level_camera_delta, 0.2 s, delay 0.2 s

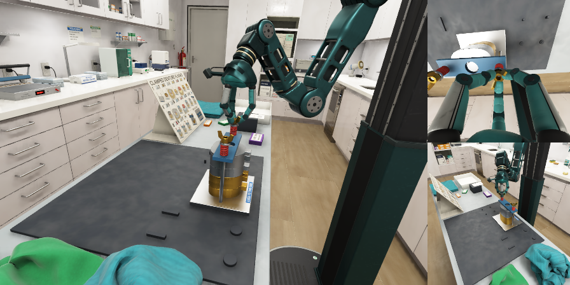R 72 189 662, -1 100 -3, 74 3 67, 12, tips 0 -15 152, 13 8 152, -11 6 151. Base. Camera 1287, 2 38 93, 100 -5 0

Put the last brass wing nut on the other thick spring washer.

R500497500500521500516t501532479i467472467m528480476 B500500500
